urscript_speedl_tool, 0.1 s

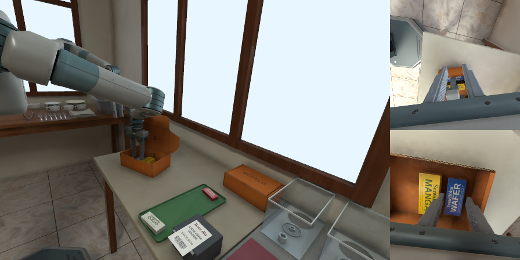R -304 511 1003, 0 100 0, -88 0 47, 53. L -452 299 1113, 12 99 -7, 47 1 88, 35. Base. Camera 556, 2 31 95, 100 -7 0

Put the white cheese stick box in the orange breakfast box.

speedl(in_tool([0.024, -0.030, -0.185, 0.01, 0.00, -0.09]), a=5) # right
rq_move(150) # right
speedl(in_tool([0.000, 0.000, 0.000, 0.00, 0.00, 0.00]), a=5) # left
rq_move(185) # left
set_base([0.000, 0.000, 0.00])
